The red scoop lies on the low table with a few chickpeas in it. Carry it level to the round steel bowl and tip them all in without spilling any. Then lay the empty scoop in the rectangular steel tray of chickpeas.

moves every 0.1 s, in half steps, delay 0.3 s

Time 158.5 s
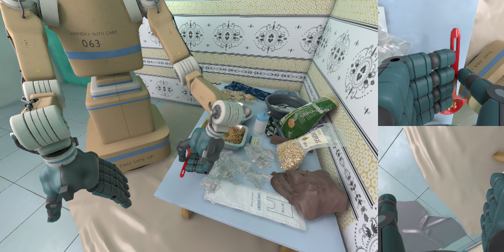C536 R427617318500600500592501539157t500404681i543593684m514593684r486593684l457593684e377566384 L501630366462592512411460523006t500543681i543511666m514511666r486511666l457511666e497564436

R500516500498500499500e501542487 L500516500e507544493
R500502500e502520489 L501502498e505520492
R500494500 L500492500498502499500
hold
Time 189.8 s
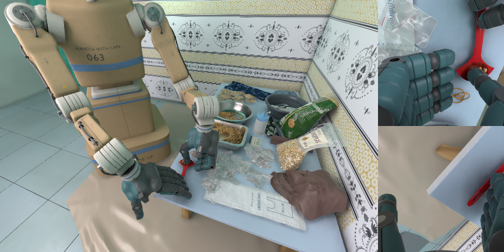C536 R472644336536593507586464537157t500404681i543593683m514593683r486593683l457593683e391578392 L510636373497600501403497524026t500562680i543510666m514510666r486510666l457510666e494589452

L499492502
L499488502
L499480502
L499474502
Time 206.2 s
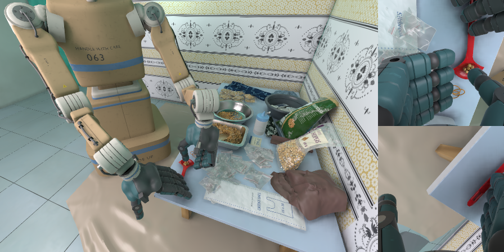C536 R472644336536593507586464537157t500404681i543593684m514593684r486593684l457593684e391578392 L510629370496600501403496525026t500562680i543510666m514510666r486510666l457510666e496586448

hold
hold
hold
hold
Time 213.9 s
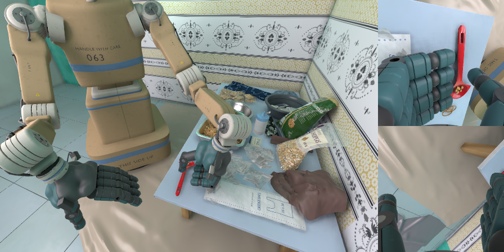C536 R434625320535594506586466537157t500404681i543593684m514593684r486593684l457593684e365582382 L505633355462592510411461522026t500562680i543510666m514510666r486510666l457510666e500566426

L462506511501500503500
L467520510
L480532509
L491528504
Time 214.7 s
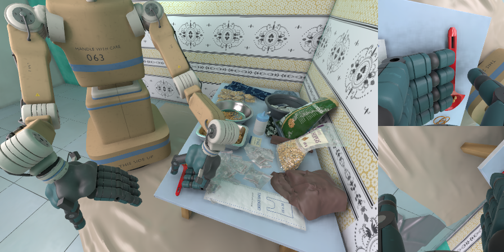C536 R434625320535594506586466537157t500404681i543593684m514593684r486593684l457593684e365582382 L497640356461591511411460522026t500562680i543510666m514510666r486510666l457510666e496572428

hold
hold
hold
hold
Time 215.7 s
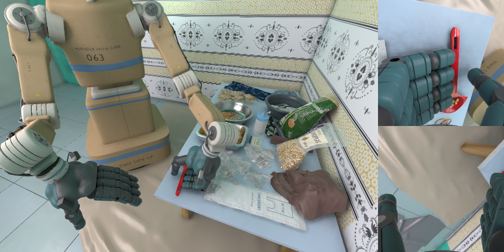C536 R434625320535594506586466537157t500404681i543593684m514593684r486593684l457593684e365582382 L497641356461592511411460522026t500562680i543510666m514510666r486510666l457510666e496572428

hold
L499498502
L498502503
L498506503
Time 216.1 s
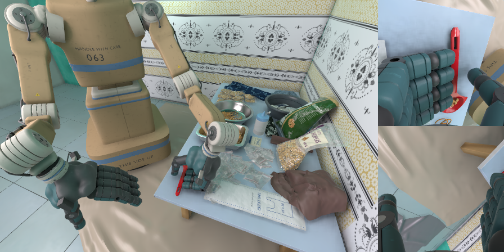C536 R434625320535594506586466537157t500404681i543593684m514593684r486593684l457593684e365582382 L497641356461592511411460522026t500562680i543510666m514510666r486510666l457510666e496572428

L498506503
L497502501
L497500501
L498494503i500501500m500501500r500501500l500501500
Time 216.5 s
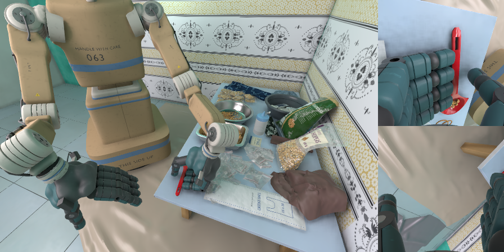C536 R434625320535594506586466537157t500404681i543593684m514593684r486593684l457593684e365582382 L497643357461592511411460522026t500562680i543510666m514510666r486510666l457510666e496572428

hold
hold
hold
hold
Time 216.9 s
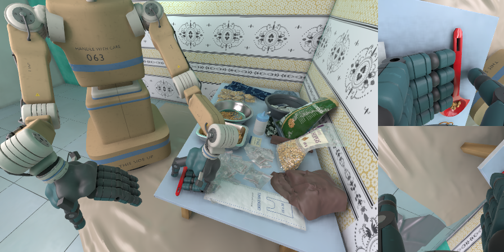C536 R434625320535594506586466537157t500404681i543593684m514593684r486593684l457593684e365582382 L497643357461592511411460522026t500562680i543510666m514510666r486510666l457510666e496572428

Li500499500m500499500r500499500l500499500
hold
hold
hold
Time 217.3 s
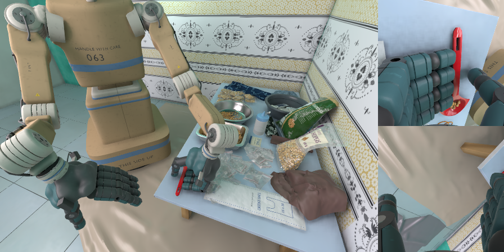C536 R434625320535594506586466537157t500404681i543593684m514593684r486593684l457593684e365582382 L497643357461592511411460522025t500562680i543511666m514511666r486511666l457511666e496572428

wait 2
Lt500493500
hold
Lt500493500
Lt500493500
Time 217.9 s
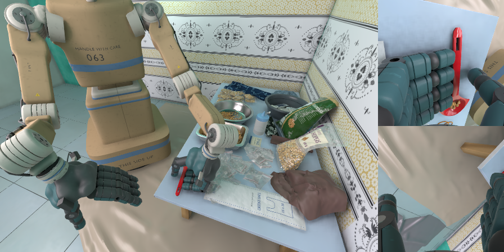C536 R434625320535594506586466537157t500404681i543593684m514593684r486593684l457593684e365582382 L497643357461592511411460522025t500561680i543510666m514510666r486510666l457510666e496572428

Lt500494500
Lt500494500
Lt500495500
Lt500495500
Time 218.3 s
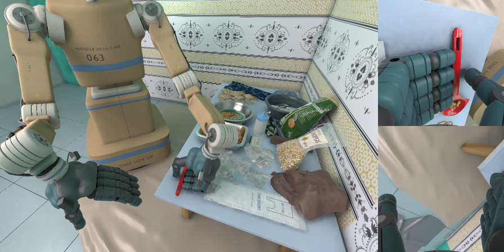C536 R434625320535594506586466537157t500404681i543593684m514593684r486593684l457593684e365582382 L497643357461592511411460522018t500554680i543510666m514510666r486510666l457510666e496572428

Lt500495500
Lt500495500
hold
Lt500496501
Lt500496501
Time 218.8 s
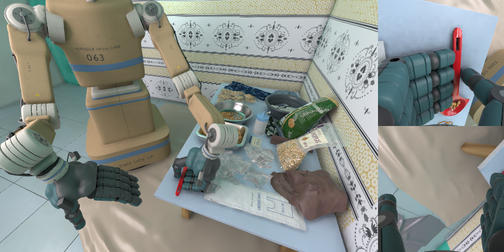C536 R434625320535594506586466537157t500404681i543593684m514593684r486593684l457593684e365582382 L497643357461592511411460522013t500548680i543510666m514510666r486510666l457510666e496572428

hold
Lt500495500
hold
hold
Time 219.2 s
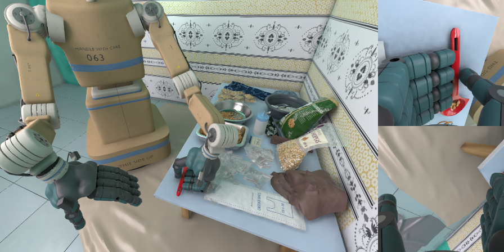C536 R434625320535594506586466537157t500404681i543593684m514593684r486593684l457593684e365582382 L497643357461592511411460522010t500545681i543510666m514510666r486510666l457510666e496572428

Li500501500m500501500r500501500l500501500
hold
Li500501499m500501499r500501499l500501499
Li500501499m500501499r500501499l500501499
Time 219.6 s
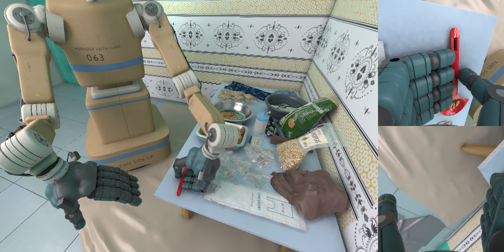C536 R434625320535594506586466537157t500404681i543593684m514593684r486593684l457593684e365582382 L497642357461591511411459522008t500544681i543510666m514510666r486510666l457510666e496572428

hold
hold
hold
hold
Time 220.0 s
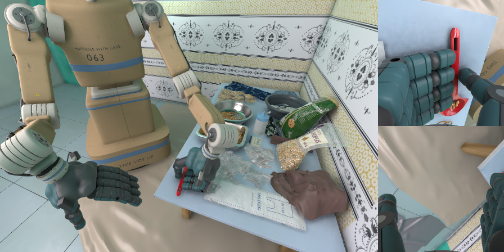C536 R434625320535594506586466537157t500404681i543593684m514593684r486593684l457593684e365582382 L497642357461591511411459522008t500544681i543511666m514511666r486511666l457511666e496572428

Li500499500m500499500r500499500l500499500
hold
hold
L499496502
L499494502i500501500m500501500r500501500l500501500
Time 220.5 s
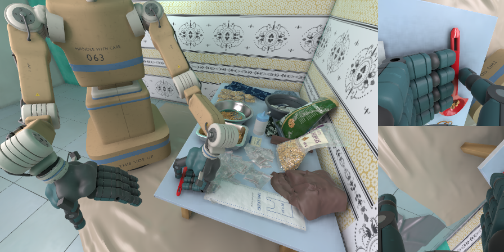C536 R434625320535594506586466537157t500404681i543593684m514593684r486593684l457593684e365582382 L497642357461591511411459522008t500544681i543510666m514510666r486510666l457510666e496572428

Li500502500m500502500r500502500l500502500
hold
hold
hold
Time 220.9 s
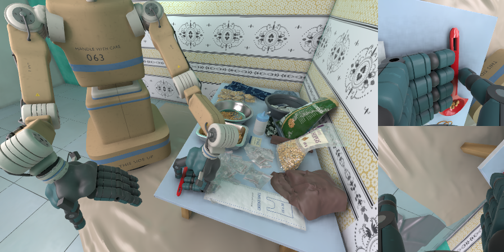C536 R434625320535594506586466537157t500404681i543593684m514593684r486593684l457593684e365582382 L497642356461591511411460522008t500544681i543510666m514510666r486510666l457510666e496572428

Li500500499m500500499r500500499l500500499
hold
Li500499500m500499500r500499500l500499500
hold
L498494503
Li500501500m500501500r500501500l500501500
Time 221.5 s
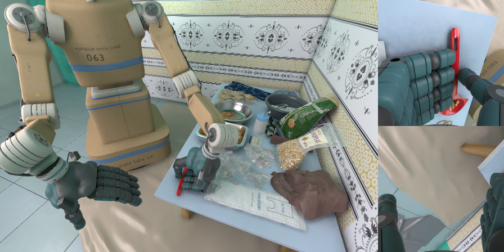C536 R434625320535594506586466537157t500404681i543593684m514593684r486593684l457593684e365582382 L497642356461592511411460522007t500544681i543511666m514511666r486511666l457511666e496572428

L499494502
L499492502
L499490502
L500488504i500501499m500501499r500501499l500501499
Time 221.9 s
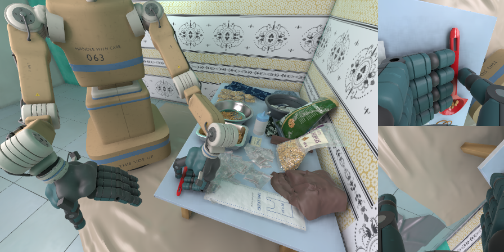C536 R434625320535594506586466537157t500404681i543593684m514593684r486593684l457593684e365582382 L497642356461592511411460522007t500543681i543510666m514510666r486510666l457510666e496572428

L502484508
L505482515
L509480520
L511480524
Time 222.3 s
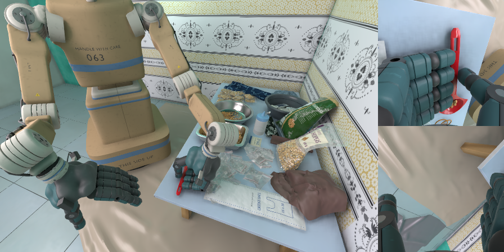C536 R434625320535594506586466537157t500404681i543593684m514593684r486593684l457593684e365582382 L497641357461592511411460522007t500543681i543511666m514511666r486511666l457511666e496572429

L513480525
L512484526
L509486520
L504488512
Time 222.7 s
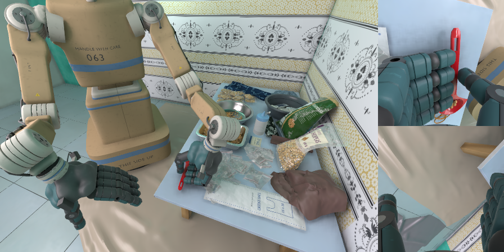C536 R434625320535594506586466537157t500404681i543593684m514593684r486593684l457593684e365582382 L500637361462592510411460522006t500543681i543511666m514511666r486511666l457511666e499575434

L501492506
hold
hold
hold
